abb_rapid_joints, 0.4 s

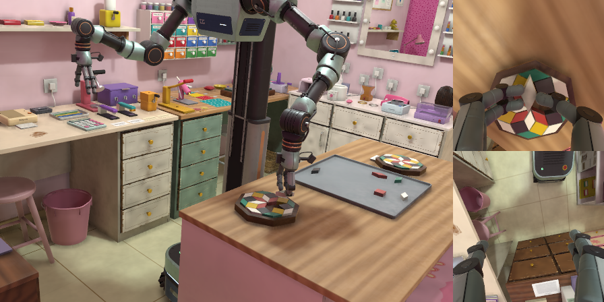R joints 29 7 86 7 -114 -91, 555 -283 240, 0 0 -100, 0 100 0, 126, tips 0 -75 146, 12 74 147, -12 74 147. L joints -31 61 79 68 -54 -135, 261 598 62, 0 0 -100, 54 84 0, 16, tips 0 19 130, 12 -14 131, -12 -14 131. Torso joints 931. Base. Camera 1235 1432 629, -61 -72 -33, -77 63 8
T_ROB_R: MoveAbsJ [28.6,7.0,85.6,6.7,-114.1,-90.6], vmax, fine, tool0;
T_ROB_R: g_MoveTo 126.1;
T_ROB_R: Set_thumb [0.0,-74.9,145.6];
T_ROB_R: Set_index [11.5,73.7,146.7];
T_ROB_R: Set_middle [-11.5,73.7,146.7];
T_ROB_L: MoveAbsJ [-30.6,60.9,78.5,67.7,-54.2,-134.9], vmax, fine, tool0;
T_ROB_L: g_MoveTo 15.9;
T_ROB_L: Set_thumb [0.0,19.1,130.1];
T_ROB_L: Set_index [11.5,-13.7,131.1];
T_ROB_L: Set_middle [-11.5,-14.0,130.5];
Set_torso [931.3];
Set_base [0.0,0.0,0.0];

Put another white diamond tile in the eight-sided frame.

T_ROB_R: MoveAbsJ [28.3,6.9,86.3,6.6,-114.4,-90.6], vmax, fine, tool0;
T_ROB_R: Set_index [11.5,73.6,146.7];
T_ROB_R: Set_middle [-11.5,73.6,146.8];
T_ROB_L: MoveAbsJ [-31.1,61.2,78.6,68.2,-53.6,-135.0], vmax, fine, tool0;
T_ROB_L: g_MoveTo 1.2;
T_ROB_L: Set_thumb [0.0,10.1,124.9];
T_ROB_L: Set_index [11.5,-5.9,127.2];
T_ROB_L: Set_middle [-11.5,-7.2,126.8];
Set_base [20.7,-5.5,-1.0];
